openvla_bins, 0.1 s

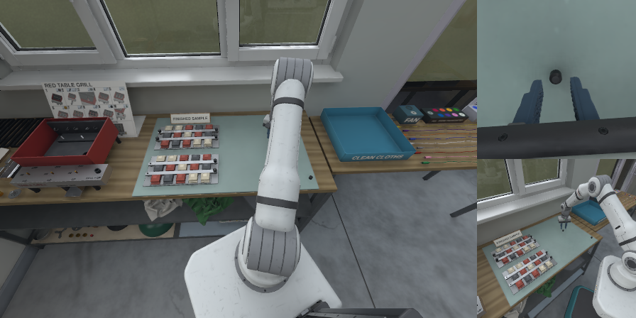R 183 -118 1030, 0 62 78, -89 -36 29, 32. Base. Head -27 52. Camera 793, 0 -62 -79

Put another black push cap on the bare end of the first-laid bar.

128 131 133 128 128 128 74 128 128 128 128 128
